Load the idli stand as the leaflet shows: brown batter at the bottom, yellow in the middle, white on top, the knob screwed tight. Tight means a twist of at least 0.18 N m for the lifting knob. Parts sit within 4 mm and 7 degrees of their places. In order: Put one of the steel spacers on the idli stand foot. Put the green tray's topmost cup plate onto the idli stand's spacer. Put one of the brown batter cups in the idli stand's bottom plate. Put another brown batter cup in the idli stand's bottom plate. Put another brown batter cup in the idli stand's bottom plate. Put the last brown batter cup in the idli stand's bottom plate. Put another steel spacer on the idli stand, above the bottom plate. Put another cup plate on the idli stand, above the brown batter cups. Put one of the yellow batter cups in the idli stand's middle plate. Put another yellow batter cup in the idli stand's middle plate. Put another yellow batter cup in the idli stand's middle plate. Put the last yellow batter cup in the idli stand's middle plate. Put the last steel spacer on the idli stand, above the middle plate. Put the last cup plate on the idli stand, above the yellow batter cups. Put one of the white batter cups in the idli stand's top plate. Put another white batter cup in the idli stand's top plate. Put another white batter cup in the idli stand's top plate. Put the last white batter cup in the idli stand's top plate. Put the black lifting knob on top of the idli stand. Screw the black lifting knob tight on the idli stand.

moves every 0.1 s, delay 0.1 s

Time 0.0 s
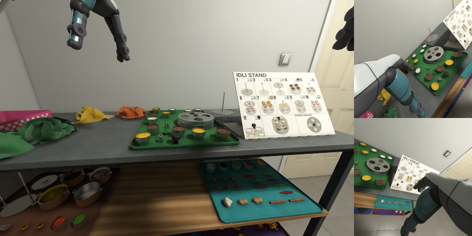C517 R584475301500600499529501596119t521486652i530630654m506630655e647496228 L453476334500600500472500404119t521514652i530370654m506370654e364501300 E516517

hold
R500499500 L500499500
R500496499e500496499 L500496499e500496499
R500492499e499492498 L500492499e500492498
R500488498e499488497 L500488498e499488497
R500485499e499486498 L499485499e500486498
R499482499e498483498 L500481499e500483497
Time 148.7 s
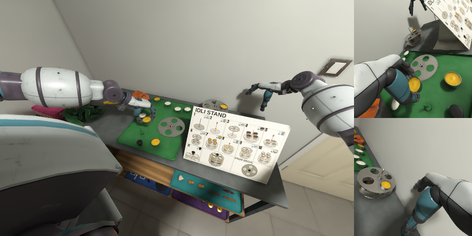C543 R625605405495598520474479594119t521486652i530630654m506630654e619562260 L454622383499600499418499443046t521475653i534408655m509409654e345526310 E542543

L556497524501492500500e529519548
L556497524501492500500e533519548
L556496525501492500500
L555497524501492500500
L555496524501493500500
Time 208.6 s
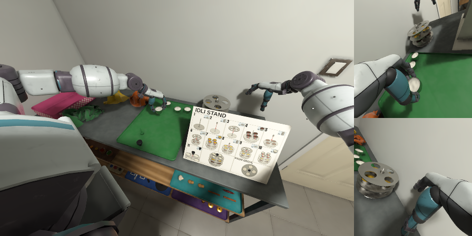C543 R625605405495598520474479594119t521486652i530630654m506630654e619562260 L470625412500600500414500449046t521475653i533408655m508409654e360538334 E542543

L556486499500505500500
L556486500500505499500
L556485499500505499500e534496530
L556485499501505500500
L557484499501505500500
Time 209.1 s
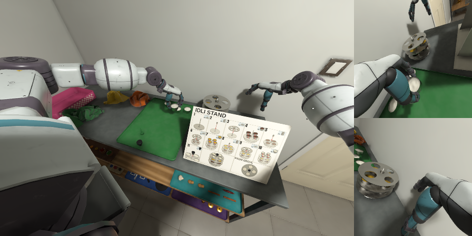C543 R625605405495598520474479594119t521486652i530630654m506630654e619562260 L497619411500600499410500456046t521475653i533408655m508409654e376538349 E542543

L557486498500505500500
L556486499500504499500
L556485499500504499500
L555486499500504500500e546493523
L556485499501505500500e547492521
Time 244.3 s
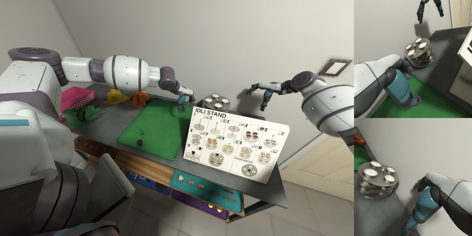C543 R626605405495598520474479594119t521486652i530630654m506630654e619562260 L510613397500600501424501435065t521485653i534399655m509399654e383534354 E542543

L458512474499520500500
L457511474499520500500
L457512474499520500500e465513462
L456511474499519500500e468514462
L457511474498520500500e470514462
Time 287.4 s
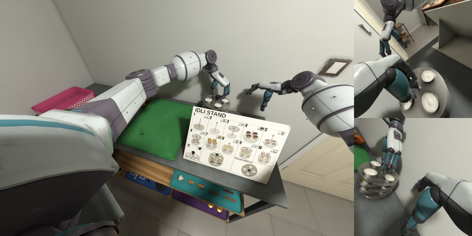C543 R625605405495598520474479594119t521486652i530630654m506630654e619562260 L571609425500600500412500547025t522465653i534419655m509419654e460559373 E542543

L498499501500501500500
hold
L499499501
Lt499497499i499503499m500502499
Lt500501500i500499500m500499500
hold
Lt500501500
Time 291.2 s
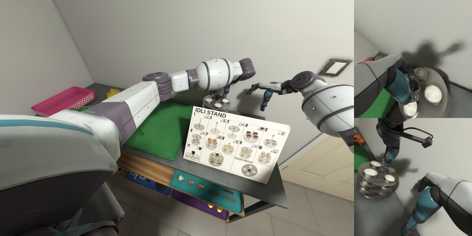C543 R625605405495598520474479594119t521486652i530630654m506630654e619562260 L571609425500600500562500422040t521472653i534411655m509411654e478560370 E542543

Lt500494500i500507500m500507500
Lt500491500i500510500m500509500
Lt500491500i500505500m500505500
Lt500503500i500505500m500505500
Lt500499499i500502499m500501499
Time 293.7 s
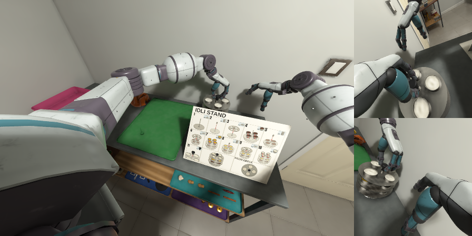C543 R625605405495598520474479594119t521486652i530630654m506630654e619562260 L571610424500600501400500500025t522465653i534420655m508420654e446557374 E542543

L499499502500536500500
L499499501500526500500e534495499
L499499501500513501500
hold
hold
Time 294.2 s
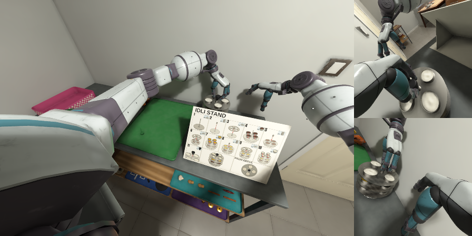C543 R625605405495598520474479594119t521486652i530630654m506630654e619562260 L571610425501600500413500549025t522465653i534419655m508419655e462558373 E542543

hold
Lt499494498i499506498m500504498
Lt500498500i500502500m500501500
Lt500501500i500499500m500499500
hold
Lt500501500i500499500m500499500
Lt500501500
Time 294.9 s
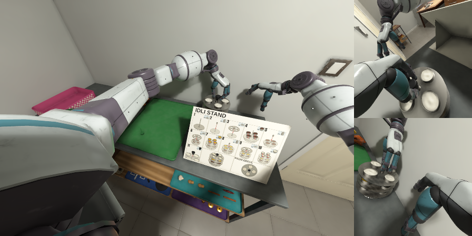C543 R625605405495598520474479594119t521486652i530630654m506630654e619562260 L571610425500600500413500549028t522466653i534417656m508417655e463558373 E542543

Lt500504500i499497500m500497500
Lt500507500i499492499m500493499
Lt500505500m500493499
Li500496499m501497500
L500500500500498500500i500501500
L500500500500486500500
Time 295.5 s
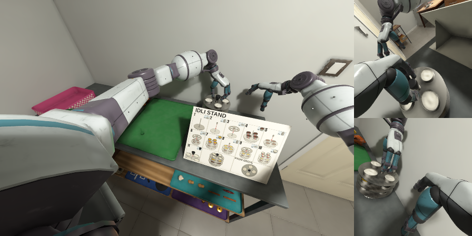C543 R625605405495598520474479594119t521486652i530630654m506630654e619562260 L571610425500600500413500549042t522472653i533409655m509410654e463558373 E542543

L500500500500474500500
L499500500500465500500
L499499499500461499500e458495501
L499499499500460499500
L500499499500461498500
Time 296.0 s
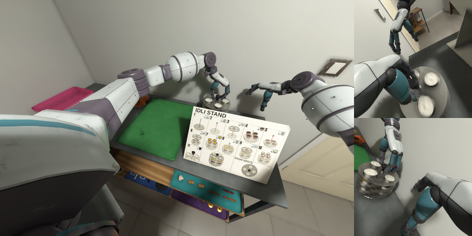C543 R625605405495598520474479594119t521486652i530630654m506630654e619562260 L571610425498600500400498507041t522473653i533411655m509411655e449558374 E542543

L501500498500462499500
L501501498500463499500
L500500499501463499500
L500500500501462500500
L500500499501460500500
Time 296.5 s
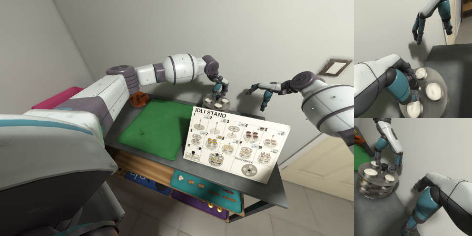C543 R625605405494598520474479594119t521486652i530630654m506630654e619562260 L571610425500600499413499450041t522473653i533411655m509411655e440554374 E542543

L501500499501456500500
L502501499501452501500
L502500500500448501500
L502500500500446501500e552503499
L502500500501445502500
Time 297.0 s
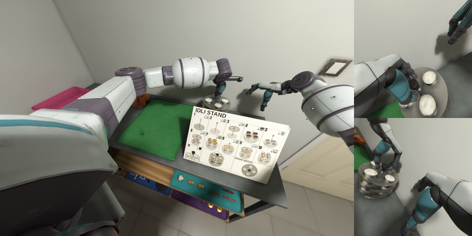C543 R625605405495598520474479594119t521486652i530630654m506630654e619562260 L571610425501600499479499402041t522473653i533411655m509411655e451557374 E542543

L502500499501447503500
L501500499500454502500e554503492
L500500499500465502500
L500499500501481502500
hold
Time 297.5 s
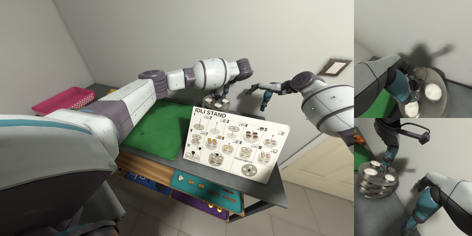C543 R625605405495598520474479594119t521486652i530630654m506630654e619562260 L571609425502600499557499418041t522473653i533411655m509411655e474559371 E542543

L499501500500499502500
hold
hold
Li500501500m500501500
Lt500496500i500505500m500505500
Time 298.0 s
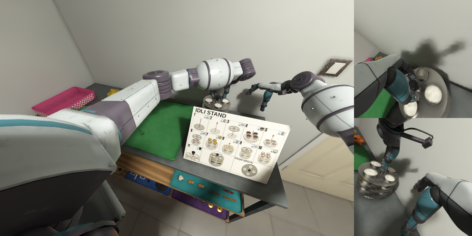C543 R625605405495598520474479594119t521486652i530630654m506630654e619562260 L571610425500600500562500422041t522473653i533411655m509411655e478559370 E542543

Lt500493500i500508500m500508500
Lt500490500i500506500m500506500
Lt500501500i500506500m500506500
Lt500500499i500501500m500501500
Lt500496499i500503499m500502499
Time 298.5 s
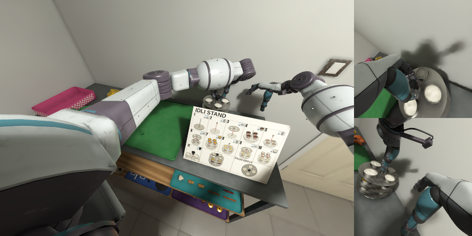C543 R625605405495598520474479594119t521486652i530630654m506630654e619562260 L571610425500600500562500422028t522468654i533419655m509419655e478559370 E542543

Lt500489498i500503498m499503498
Lt501487498i500504499m499504498
L499500500500509500500
L499499500500522500500i499505499m500505498
L498500501500536499500i499507498e458495509
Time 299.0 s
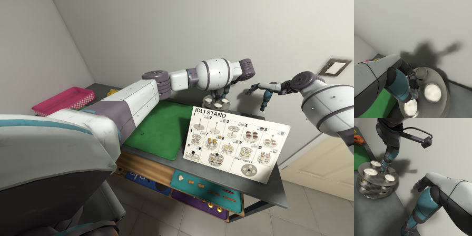C543 R625605405494598520474479594119t521486652i530630654m506630654e618562260 L571610425499600500556500417026t522466653i534420655m508420654e477559371 E542543

L498500501500547499500t500489497
L498500501500554499500m500505499
L498499501500556499500e443495504
L498499501500554499500
L498499501500551498500e457491500
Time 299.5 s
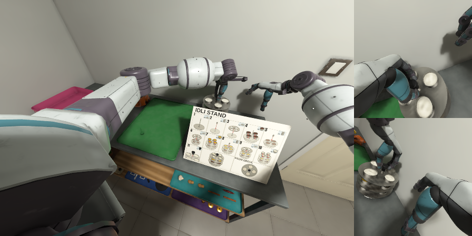C543 R625605405495598520474479594119t521486652i530630654m506630654e619562260 L571609424498600500476500403025t523467653i534420654m509421654e454556374 E542543

L498499501499547498500e466490499
L498499501499543498500
L498499501499540498500
L498499501499538498500
L498499501499537499500
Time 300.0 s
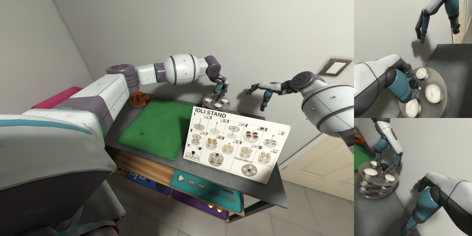C543 R625605405495598520474479594119t521486652i530630654m506630654e619562260 L571610424499600500415499447025t523466653i534420654m509421654e441554374 E542543

L498499501500537499500e510503501
L499499501500538499500
L499498502499539499500
L499498502499539500500
L499499501499538500500t498491498m500506498
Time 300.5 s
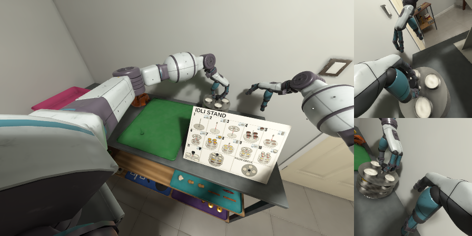C543 R625605405495598520474479594119t521486652i530630654m506630654e619562260 L571610425500600500400500510025t523465653i534419655m509420655e446556374 E542543

L499499501500535500500
L499499501500525500500
L499499501500512501500
hold
hold
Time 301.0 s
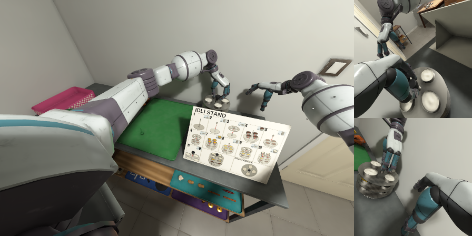C543 R625605405495598520474479594119t521486652i530630654m506630654e619562260 L571610425500600500413500549025t522465653i534419655m509420655e462558373 E542543

Lt499494499i499505499m500504499
Lt500499500i500501500m500501500
Lt500501500i500499500m500499500
L499499501
Lt500501500i500499500m500499500
Lt500502500
Lt500504500i500497500m500497500
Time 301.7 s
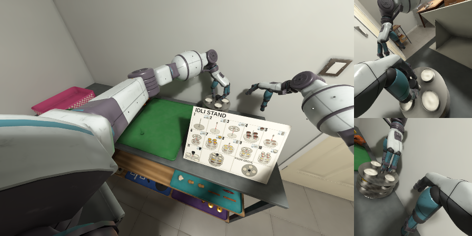C543 R625605405495598520474479594119t521486652i530630654m506630654e619562260 L571610425500600500413500549029t522467653i534416655m509417655e463558373 E542543

Lt500506500i499494499m500492499
Lt500504500i499494499m500492499
Li499497499m500496499
L500500500500496500500t500501500
L500500500500485500500i500501500m500502500
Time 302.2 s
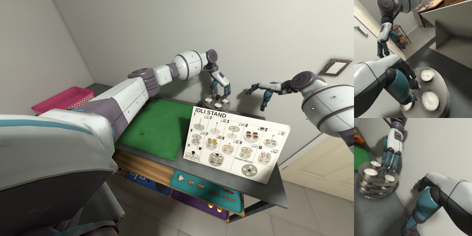C543 R625605405495598520474479594119t521486652i530630654m506630654e619562260 L571609425500600500413500549041t522472653i533411654m509410654e463558373 E542543

L499500500500473500500
L499500499500464500500
L499500499500461499500
L499500499500460499500e464492500
L500500499500461498500
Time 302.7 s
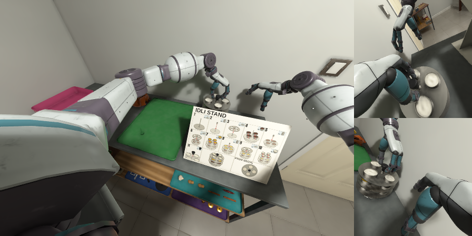C543 R625605405495598520474479594119t521486652i530630654m506630654e619562260 L571610425499600500400499499040t522472653i533411654m509411654e449558374 E542543

L501499498500461499500e480496499
L501501498500462499500
L501501499501462500500
L500501500501462500500
L501500499501459500500
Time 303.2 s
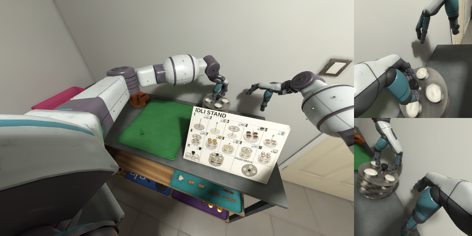C543 R625605405495598520474479594119t521486652i530630654m506630654e619562260 L571610425499600499422499437040t522473653i534411654m509411654e440556373 E542543

L501501499501455500500e521501501
L502501499501451501500
L501500500500448501500
L502501499500446501500e552503499
L501501499500444502500
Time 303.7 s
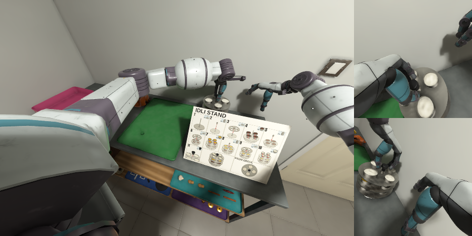C543 R625605405495598520474479594119t521486652i530630654m506630654e619562260 L571610425502600499492499400040t522473653i534411654m509411654e452557374 E542543

L501500499501448503500
L501500499501456503500
L501500499501469502500e539500493
L500500499500484502500
hold
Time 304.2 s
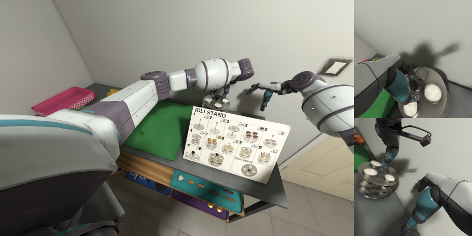C543 R625605405495598520474479594119t521486652i530630654m506630654e619562260 L571610425501600500561499421040t522473653i534411654m509411654e475560371 E542543

hold
hold
Lm500501500
Lt500496500i500503500m500504500
Lt500493500i500507500m500508500
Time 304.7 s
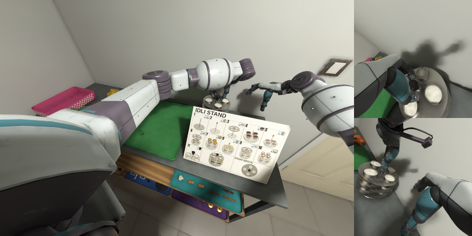C543 R625605405495598520474479594119t521486652i530630654m506630654e619562260 L571610424500600500562500422040t522472653i534411654m509412654e477559370 E542543

Lt500490500i500510500m500510500
Lt500495500i500509500m500505500
Lt500503500i500503500m500504500
Lt500497499i500499500m500501499
Lt500491498i499501499m500503499
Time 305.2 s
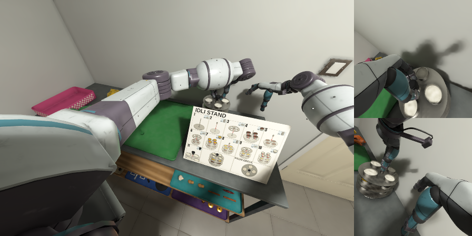C543 R625605405495598520474479594119t521486652i530630654m506630654e619562260 L571610425500600500562500422028t522469653i534420655m509421655e478559370 E542543

L500500500500501500500t501486497i499503499m500504498
L500500500500511500500i499504499
L500500501500524500500i500505499m500505499
L499500501500539499500t500491498
L499500501500549499500t501489498m500505498e445494508
L498500501500554499500
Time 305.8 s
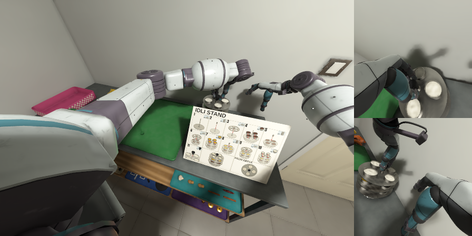C543 R625605405494598520474479594119t521486652i530630654m506630654e619562260 L571610425499600500536500407025t522466653i534420654m509421655e469559372 E542543

L499500501500555499500
L499500501499553499500e451496501
L499500501499551498500e458490500
L499499501499547498500
L499499501500542498500e479494499
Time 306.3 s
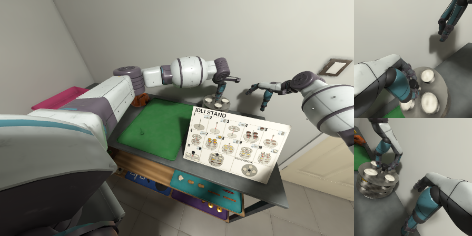C543 R625605405495598520474479594119t521486652i530630654m506630654e619562260 L571610424498600500449499414025t523466653i534419654m509421654e445555374 E542543

L499500501499539498500
L499499501499538498500
L499499501499537499500t498490497i499506498m499506498
L499499501500537499500
L500499501499538499500
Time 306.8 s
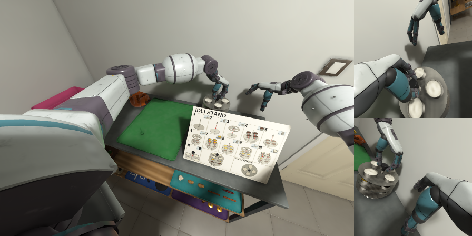C543 R625605405495598520474479594119t521486652i530630654m506630654e619562260 L571610425499600500408499461025t523465653i534418655m509420654e441555374 E542543

L499499501499539499500e528505501
L500499501499539500500
L500499501500537500500
L500499501500534500500
L499499500499522500500
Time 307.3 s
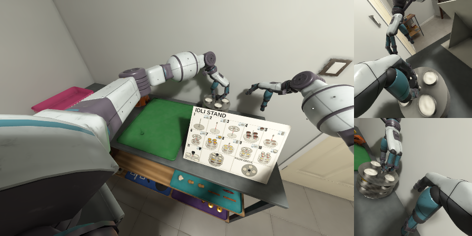C543 R625605405495598520474479594119t521486652i530630654m506630654e619562260 L571610425500600501405500531025t522465653i534418654m508420654e455558374 E542543

L499499500499510501500
hold
hold
Lt500493499i499505499m500505498
Lt500497500i500502500m500502500
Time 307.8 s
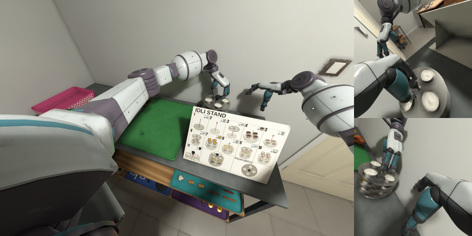C543 R625605405495598520474479594119t521486652i530630654m506630654e619562260 L571610425500600500413500549025t522465653i534418654m508420655e462558373 E542543

Lt500501500i500499500m500499500
hold
Li500499500
Lt500501500m500500499
L500499500t500503500i500498500m500498500
Lt500506500i500495499m500493499
Li499494499m501492499
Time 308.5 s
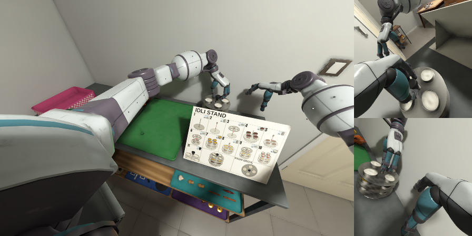C543 R625605405495598520474479594119t521486652i530630654m506630654e619562260 L570610425500600500413500549031t522468653i535415655m508416655e463558373 E542543

Li499496500m501495500
L500500500500498500500i499499501m501499501
L500500500500488500500t500501501i500501501
L500500500500476500500m500501500
L498500500500466500500
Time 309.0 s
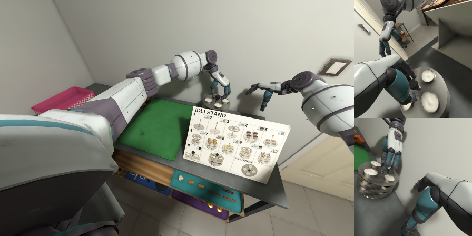C543 R625605405494598520474479594119t521486652i530630654m506630654e619562260 L570610425499600500408500540041t521472653i534411655m509411655e460558373 E542543

L498500499500462500500
L499500499500460499500
L501500499500460499500
L501501499501461499500
L501500499501462499500
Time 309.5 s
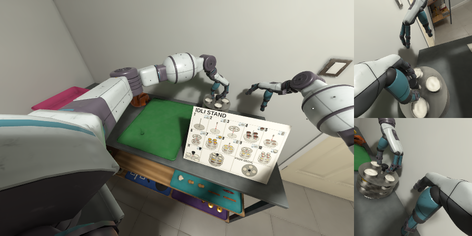C543 R625605405495598520474479594119t521486652i530630654m506630654e619562260 L571610425499600499403499476041t521473654i534411655m509411654e444557374 E542543

L500500499501462499500
L500500499500462499500
L500501499500460500500
L501501500501456501500
L502501499501453501500
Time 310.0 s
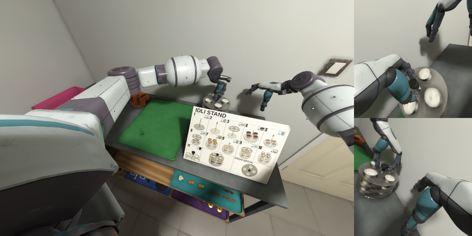C543 R625605405495598520474479594119t521486652i530630654m506630654e619562260 L570610425500600499439499421041t521473654i534411655m509411654e441556374 E542543

L502501499501449501500
L501501500501446501500e550503499
L502500500501444502500
L501499500500446502500
L501501499500453502500e555504492
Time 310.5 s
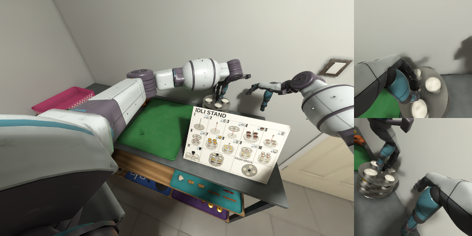C543 R625605405495598520474479594119t521486652i530630654m506630654e619562260 L571610425502600499525499403041t521473654i534411655m509411654e460558373 E542543

L500501500500464503500
L500500500501480503500
L500499499501492502500
hold
hold
